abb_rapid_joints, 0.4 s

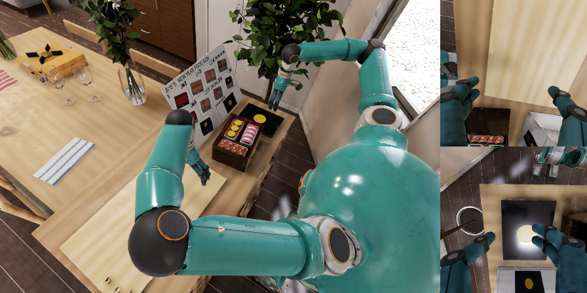R joints 113 94 -79 115 103 -86 -54, 458 -316 113, -1 0 -100, -19 98 0, 61, tips 0 -39 145, 12 38 147, -12 38 147. L joints 148 77 -115 109 -65 75 67, 487 223 142, -1 -1 -100, 97 24 -1, 116, tips 0 68 146, 12 -65 147, -12 -66 146. Torso joints 366. Base. Camera 184 463 777, 36 -49 -79, -77 -64 4
T_ROB_R: MoveAbsJ [113.0,93.6,-78.6,115.0,103.3,-86.4,-54.2], vmax, fine, tool0;
T_ROB_R: g_MoveTo 60.7;
T_ROB_R: Set_thumb [0.0,-39.5,145.2];
T_ROB_R: Set_index [11.5,38.4,146.8];
T_ROB_R: Set_middle [-11.5,38.3,146.8];
T_ROB_L: MoveAbsJ [147.6,76.7,-114.7,109.4,-65.3,74.6,66.6], vmax, fine, tool0;
T_ROB_L: g_MoveTo 115.9;
T_ROB_L: Set_thumb [0.0,67.5,145.5];
T_ROB_L: Set_index [11.5,-65.3,147.2];
T_ROB_L: Set_middle [-11.5,-65.8,146.5];
Set_torso [366.5];
Set_base [0.0,0.0,0.0];

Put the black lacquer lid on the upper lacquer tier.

T_ROB_R: MoveAbsJ [111.4,90.4,-79.3,113.5,100.9,-84.5,-52.5], vmax, fine, tool0;
T_ROB_R: g_MoveTo 75.3;
T_ROB_R: Set_thumb [0.0,-47.4,145.2];
T_ROB_R: Set_index [11.5,46.3,146.8];
T_ROB_R: Set_middle [-11.5,46.2,146.8];
T_ROB_L: MoveAbsJ [147.6,76.7,-114.7,109.3,-65.3,74.6,66.7], vmax, fine, tool0;
T_ROB_L: Set_thumb [0.0,67.2,146.3];
T_ROB_L: Set_index [11.5,-65.7,147.1];
T_ROB_L: Set_middle [-11.5,-65.0,147.2];
Set_base [-0.1,0.0,0.0];
